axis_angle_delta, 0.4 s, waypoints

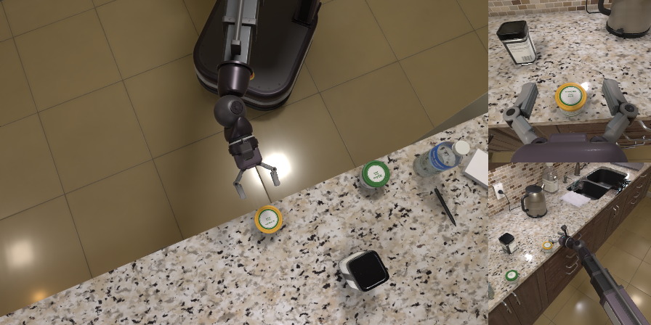R 800 311 1079, 70 68 -23, 69 -72 0, 70. Camera 945 330 2020, -20 -8 -98, -38 92 0

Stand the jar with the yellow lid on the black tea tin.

position: 0.7 0.8 -11.7; rotation: -0.70 0.71 0.00 7.4
